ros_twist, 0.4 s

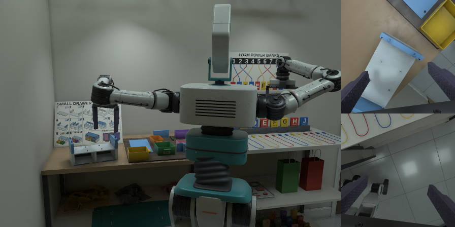R 420 -300 1139, 0 0 -100, 0 -100 0, 128. L 122 606 1034, -1 1 -100, -20 -98 -1, 125. Base. Camera -1282 -139 1416, 95 26 -19, 26 -96 1

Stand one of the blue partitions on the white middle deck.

right_twist: {linear: {x: 0.000, y: 0.000, z: 0.000}, angular: {x: 0.00, y: 0.00, z: 0.00}}
right_gripper: {position: 0.128}
left_twist: {linear: {x: 0.133, y: -0.198, z: -0.022}, angular: {x: 0.01, y: 0.00, z: -1.20}}
left_gripper: {position: 0.125}
cmd_vel: {linear: {x: 0.000, y: 0.000}, angular: {z: 0.000}}
